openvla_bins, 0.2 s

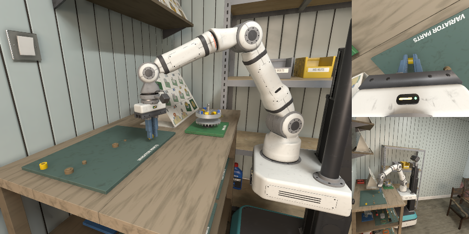R -87 64 692, 3 96 26, -69 21 -69, 14. Base. Camera 1117, -2 -97 -26

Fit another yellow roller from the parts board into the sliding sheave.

138 110 131 125 134 131 28 128 128 128
